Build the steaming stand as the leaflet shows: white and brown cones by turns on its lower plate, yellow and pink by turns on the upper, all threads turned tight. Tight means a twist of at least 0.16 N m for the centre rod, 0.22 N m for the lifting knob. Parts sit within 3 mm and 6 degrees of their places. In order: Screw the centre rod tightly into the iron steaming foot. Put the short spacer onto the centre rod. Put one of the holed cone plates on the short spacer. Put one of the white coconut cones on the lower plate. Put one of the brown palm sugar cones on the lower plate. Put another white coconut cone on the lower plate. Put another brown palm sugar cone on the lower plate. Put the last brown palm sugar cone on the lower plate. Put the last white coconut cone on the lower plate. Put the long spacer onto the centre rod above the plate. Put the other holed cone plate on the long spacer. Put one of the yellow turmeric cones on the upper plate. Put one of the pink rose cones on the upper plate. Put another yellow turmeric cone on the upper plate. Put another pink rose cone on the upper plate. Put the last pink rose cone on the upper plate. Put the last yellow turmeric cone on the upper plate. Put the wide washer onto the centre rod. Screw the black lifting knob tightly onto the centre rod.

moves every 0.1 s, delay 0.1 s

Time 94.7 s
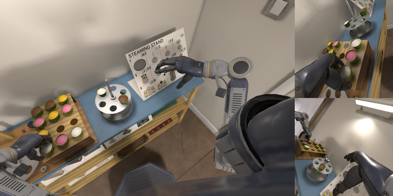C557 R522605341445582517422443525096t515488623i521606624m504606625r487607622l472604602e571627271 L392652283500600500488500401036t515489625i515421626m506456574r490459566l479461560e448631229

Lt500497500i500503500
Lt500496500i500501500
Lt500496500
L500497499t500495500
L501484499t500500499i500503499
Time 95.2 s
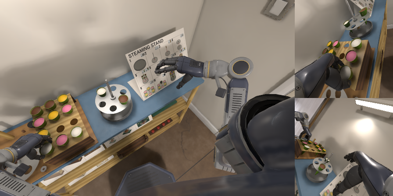C557 R522605341445582517422443525096t515488623i521606624m504606625r487607622l472604602e571627271 L392652283500600500488500401030t515485625i515423626m506456574r490459566l479461560e448631229

L501468499t500496499i501508499m500500499r500500499l500500499
L501455500m500500497r500500497l500500497
L502451501500501500500t500494500
L506461504500503500500t500495500i500505500m500500497r500500497l500500497
L510475508500505500500i500505499m500500497l500499498e482497505
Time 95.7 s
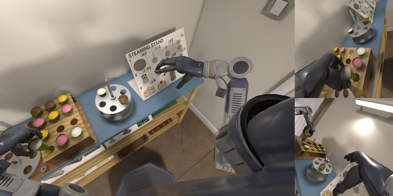C557 R522605341445582517422443525096t515488623i521606624m504606625r487607622l472604602e571627271 L393632283499600501487501401029t515485625i515426626m506456571r491459563l479461557e441630237

L513482510500506500500r499499498e480498490
L513483509500505499500e478498486
L520485514500508499500e481497492
L532488524500514500500e488497503
L541490531500518500500e492496512
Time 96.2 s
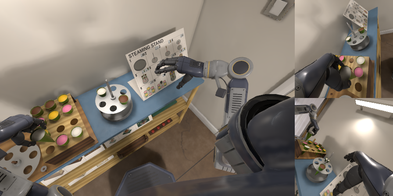C557 R522605341445582517422443525096t515488623i521606624m504606625r487607622l472604602e571627271 L402623291500600500474500404029t515485625i515426625m506456568r490459561l478460555e431629235

L544491534500519500500
L544491533501518500500
L543491532501518499500
L542491532500518499500
L542490533500519499500
